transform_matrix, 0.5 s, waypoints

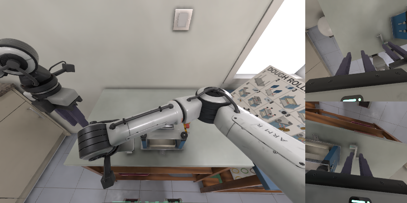R 323 127 65, 31 2 -95, -7 100 0, 22. L 370 289 177, 0 0 -100, -19 -98 0, 37. Base. Head 0 46. Camera 151 0 526, 70 0 -72, 0 -100 0
right matrix: -0.947 -0.073 0.313 0.323 -0.069 0.997 0.024 0.127 -0.313 0.002 -0.950 0.065; gripper: 0.022
left matrix: 0.981 -0.194 0.000 0.370 -0.194 -0.981 -0.002 0.289 0.000 0.002 -1.000 0.177; gripper: 0.037
base: 0.000 0.000 0.000
head: -0.001 0.800

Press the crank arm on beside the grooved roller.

right matrix: -0.947 -0.071 0.313 0.327 -0.067 0.997 0.024 0.126 -0.314 0.002 -0.950 0.051
left matrix: 0.981 -0.193 0.000 0.370 -0.193 -0.981 -0.002 0.289 0.000 0.002 -1.000 0.177
head: -0.003 0.800
